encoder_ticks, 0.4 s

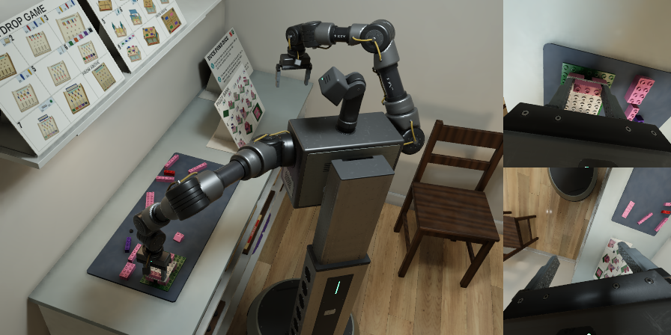R joints 155 -14 -133 84 -25 67 -155, 453 61 1298, 0 0 -100, 0 100 0, 110. L joints 73 132 -127 102 -39 2 25, -59 670 860, 0 0 -100, 52 85 0, 53. Torso joints 787. Base. Camera -1102 649 2266, 73 -21 -66, -22 -97 6
3809,1887,539,3001,1764,2812,285,110,2876,3554,604,3213,1602,2071,2338,53,787,0,0,2048

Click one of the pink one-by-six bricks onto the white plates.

3809,1888,539,3002,1764,2811,285,110,2858,3559,626,3224,1594,2080,2344,62,787,0,0,2048
